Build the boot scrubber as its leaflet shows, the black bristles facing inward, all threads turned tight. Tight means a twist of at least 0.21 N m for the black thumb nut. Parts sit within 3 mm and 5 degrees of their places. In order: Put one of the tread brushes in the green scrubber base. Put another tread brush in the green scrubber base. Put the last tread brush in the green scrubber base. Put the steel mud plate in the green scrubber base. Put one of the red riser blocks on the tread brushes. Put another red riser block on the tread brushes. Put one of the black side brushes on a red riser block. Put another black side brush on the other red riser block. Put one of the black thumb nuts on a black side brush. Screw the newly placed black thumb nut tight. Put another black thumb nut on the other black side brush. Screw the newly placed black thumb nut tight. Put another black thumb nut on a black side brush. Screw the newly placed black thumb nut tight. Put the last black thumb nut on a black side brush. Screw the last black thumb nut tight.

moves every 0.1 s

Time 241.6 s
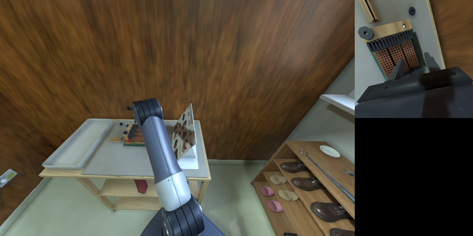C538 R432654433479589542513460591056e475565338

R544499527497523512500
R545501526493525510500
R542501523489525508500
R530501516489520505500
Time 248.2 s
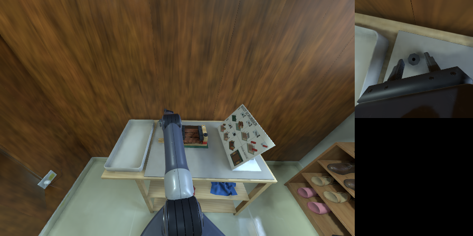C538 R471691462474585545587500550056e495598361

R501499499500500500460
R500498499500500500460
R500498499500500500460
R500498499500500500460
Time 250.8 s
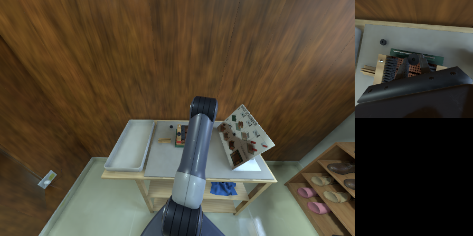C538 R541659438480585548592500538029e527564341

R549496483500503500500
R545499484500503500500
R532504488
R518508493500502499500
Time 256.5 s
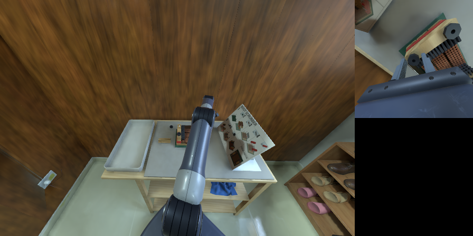C538 R558665430500600500467499406042e531583352

R500499499501449500500
R499499499501457500500
R499499499500468499460
R499499499500482499460
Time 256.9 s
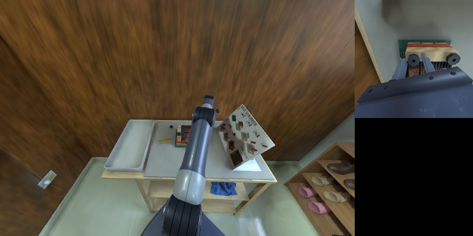C538 R558665430500600500530500405036e531583352

R500499499500495500464
hold
hold
hold
R500499499500523500500
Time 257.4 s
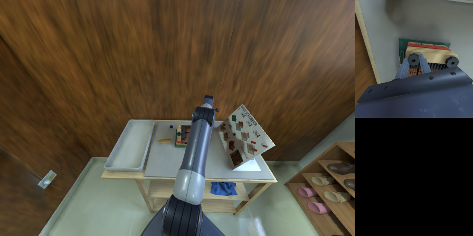C538 R558665430500600500535500406029e531583352

R500499499500546500500
R500499499500554501500
R500499499500555501500
R500499499500554501500
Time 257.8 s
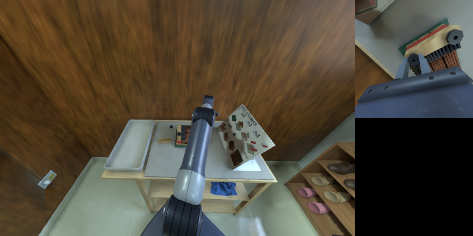C538 R558665430500600500461500408029e531583352

R500499499500553501500
R500499498500554501500
R500499498500554501500
R500499498500554501500
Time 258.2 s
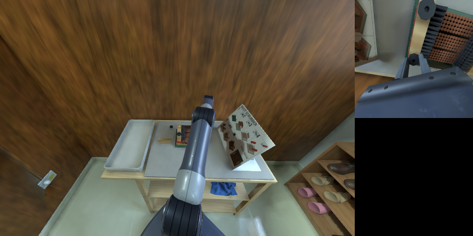C538 R558665430500600500411500455029e531583352

R500499498500555501500
R500499498501555501500
R500499498501554501500
R500499498500553501500
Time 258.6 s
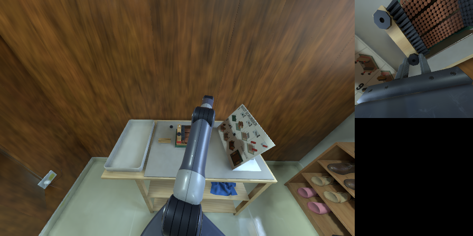C538 R558665430500600500410500544029e531583352

R500499498500554501500
R500499499501554501500
R500499499501555501500
R500499499501554501500
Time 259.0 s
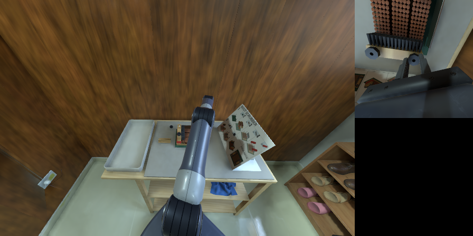C538 R558665430500600499470501595029e531583353

R500499499501555501500
R500499499501554501500
R500499499501555501500
R500499499501555501500
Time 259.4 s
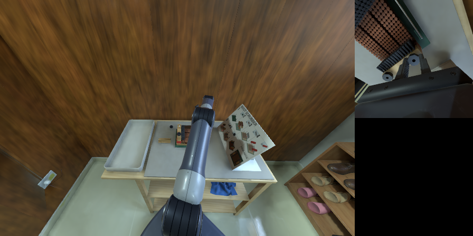C538 R558665430500600499550501587029e531583353

R500499499501554500500
R500499499501554500500
R500499499501551500500
R500499499501541500500
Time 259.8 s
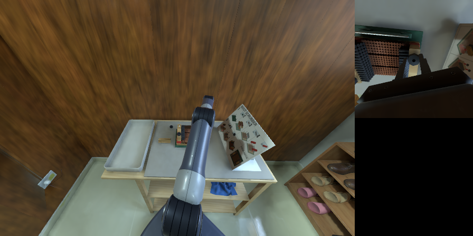C538 R558665430500600499597500524029e531583352

R500499499501524500513
R500499499501491500500
R500499499501460500500
R500499499500448500500
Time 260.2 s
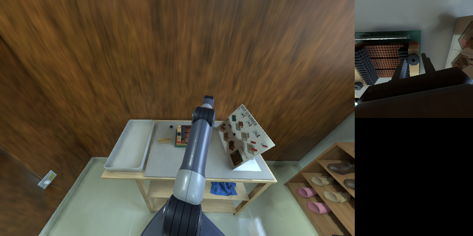C538 R558665430499600500595501532042e531583352

R499499499500444499500
R499499499500444499500
R499499499501444500500
R500500499500445500500
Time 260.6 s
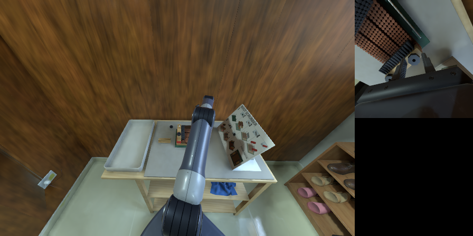C538 R558665430500600500549500587042e531583352

R500499499500445499500
R499499500500444499500
R499499499500444500500
R500499499500445500500
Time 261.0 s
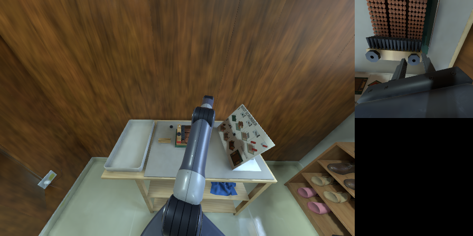C538 R558665430500600500458500591042e531583352

R500499499500445500500
R500499499500444499500
R500499499500445499500
R499499499500444500500
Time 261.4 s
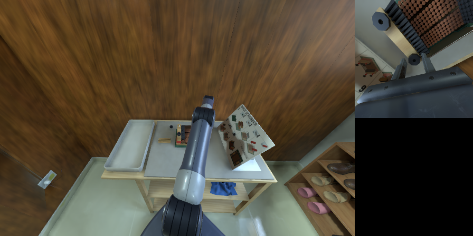C538 R558665430500600500405500530042e531583352

R499499499500445500500
R500499499501446499500
R500499499501445499500
R500499499500444499500
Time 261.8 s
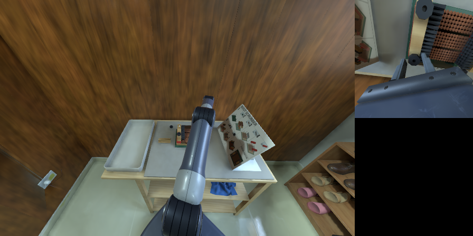C538 R558665430500600500414500449042e531583352

R499499499500444499500
R499499499500445500500
R499499499500444500500
R500500499500445499500
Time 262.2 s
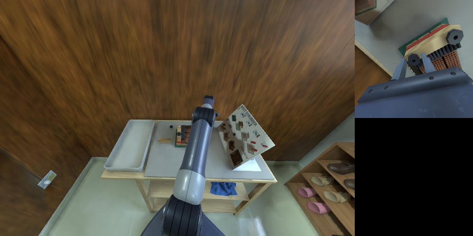C538 R558665430499600500480500402042e531583352

R500499499500445499500
R500499499500444499500
R500499499500446500500
R499499499500459500500
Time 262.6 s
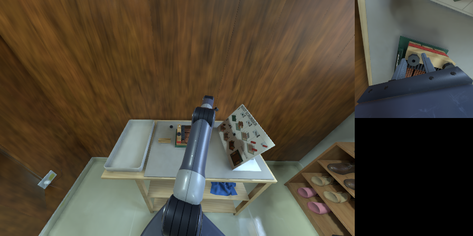C538 R558665430500600500551500414042e531583352

R500499499501472500500
R499499499501485500500
hold
hold
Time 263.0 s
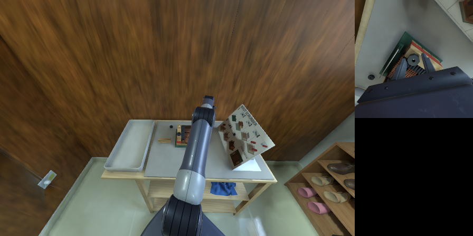C538 R558665430499600500578501437042e531583352

R500499499500500500460
R500499499500500500460
R500499499500500500463
hold
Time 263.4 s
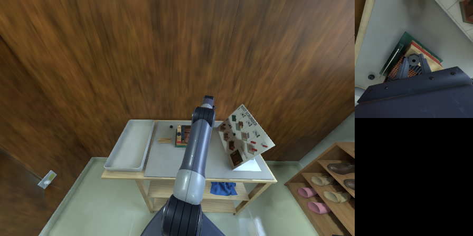C538 R558665430499600500578501437029e532583352

hold
hold
R500499499500523500500
R500499499500547500500
R500499499500556500500
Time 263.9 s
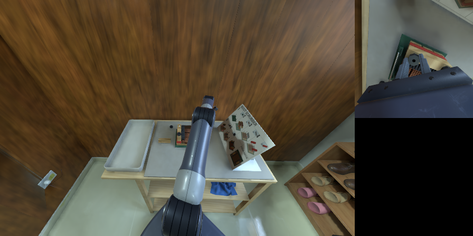C538 R558665430500600500553500415029e531583352

R500499499500556500500
R500499499500556501500
R500499499500556501500
R500499499500555501500
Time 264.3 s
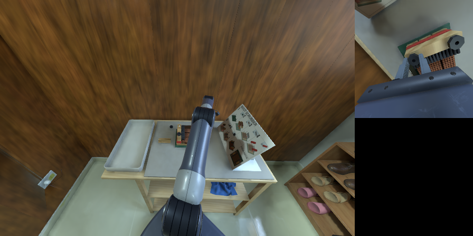C538 R558665430500600500482500402029e531583352

R500499499500556501500
R500499499500556501500
R500499499500556501500
R500499499501554501500
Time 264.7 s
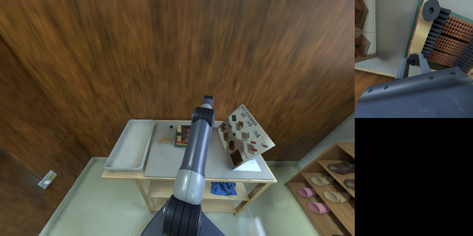C538 R558665430500600499410500457029e531583353

R500499499501555501500
R500499499501556501500
R500499499501555501500
R500499499501555501500
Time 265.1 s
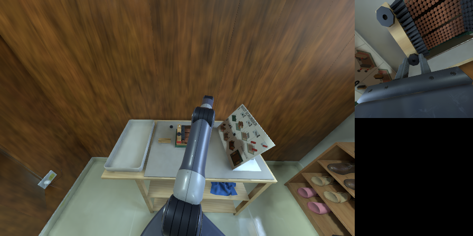C538 R558665430500600499404501527029e531583352

R500499499501556501500
R500499499501556501500
R500499499501556501500
R500499499501555501500
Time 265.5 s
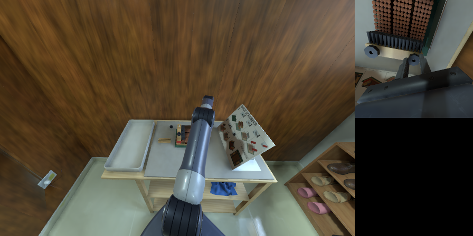C538 R558665430500600499466501594029e531583353

R500499499501556501500
R500499499501555501500
R500499499501555501500
R500499499501556500500
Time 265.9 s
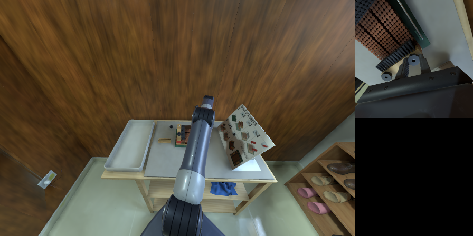C538 R558665430500600499547501588029e531584353

R500499499501556500500
R500499499501556500500
R500499499501553500500
R500499499501543500500
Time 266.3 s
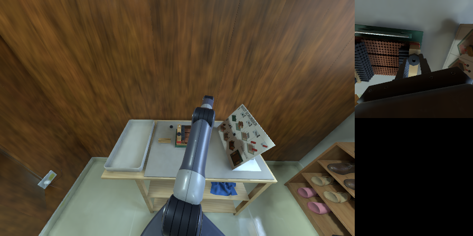C538 R558665430500600499597501525029e531583353

R500499499501524500513
R500499499501491500500
R500499499501461500500
R499499499501447499500
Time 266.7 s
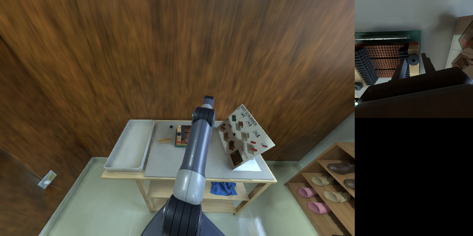C538 R558665430499600500595501532042e532583352

R499499499500444499500
R499499499500444499500
R500500499500444500500
R500499499500444500500
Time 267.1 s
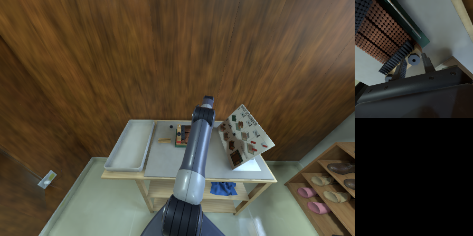C538 R558665430500600500540500592042e531583352

R500499499500445500500
R499499499500444499500
R499499499500445499500
R499499500500444500500
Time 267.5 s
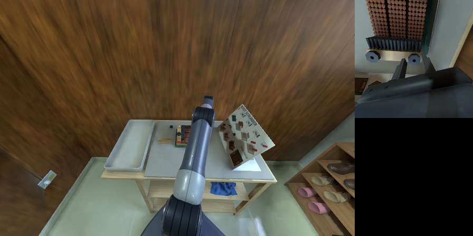C538 R558665430500600500459500591042e531583352

R500499499500444500500
R500499499500445500500
R500499499501444499500
R500500499501444499500
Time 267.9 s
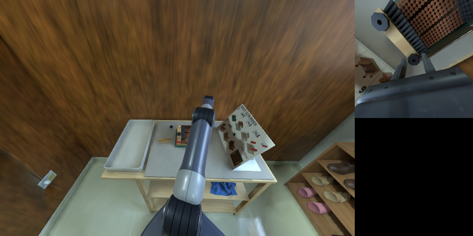C538 R558665430500600500405500531042e531583352

R500499499500444499500
R499499499499445500500
R499499499500445500500
R500499499501444499500
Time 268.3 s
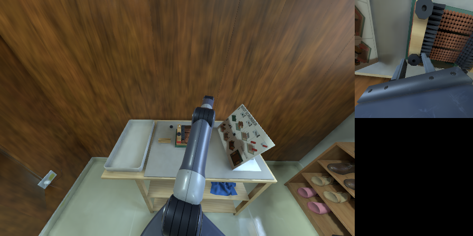C538 R558665430499600500414499450042e532583352

R500498499501444499500
R499499499500445499500
R499499499500445499500
R500499499500445499500
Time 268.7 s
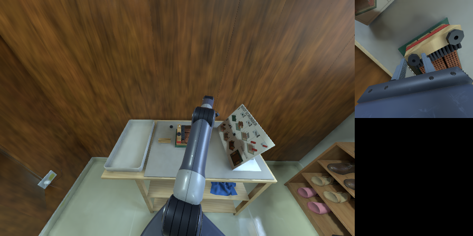C538 R558665430500600500470500405042e531583352

R500499499500445500500
R500500499500445500500
R500499499500446499500
R499499499500458499500
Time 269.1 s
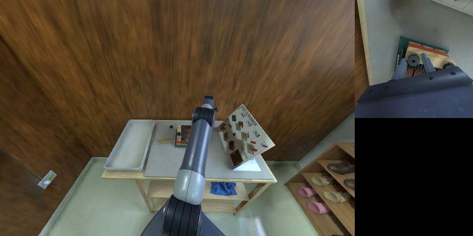C538 R558665430500600500558500419042e531583352

R499499499500471500500
R500499499501486500500
R500499499501496500500
hold
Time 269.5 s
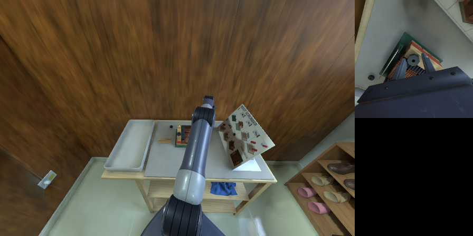C538 R558665430500600500578500437042e531583352

R499499499500500500460
R500499499500500500460
R500499499500500500460
hold
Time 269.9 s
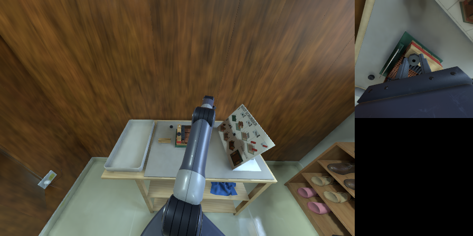C538 R558665430499600500578501437029e532583352

hold
hold
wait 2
R500499499500524500500
R500499499500547500500
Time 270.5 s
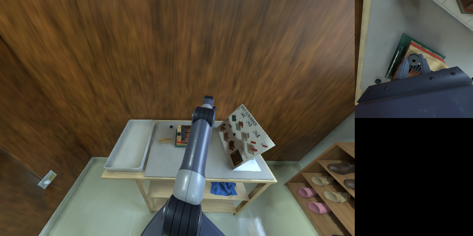C538 R558665430500600500560500420029e531583352

R500499499500554500500
R500499499500555501500
R500499499500556501500
R500499499500556501500
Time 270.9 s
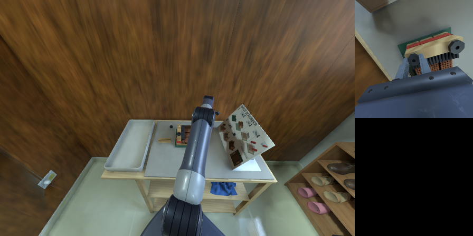C538 R558665430500600500482500402029e531583352

R500499499500556501500
R500499499500556501500
R500499499500556501500
R500500499500556501500
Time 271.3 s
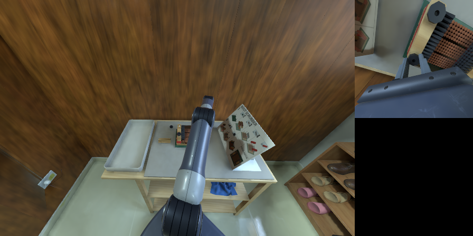C538 R558665430500600500415500447029e531583353

R500500499501555501500
R500500499501557501500
R500500499500555501500
R500500499500555501500
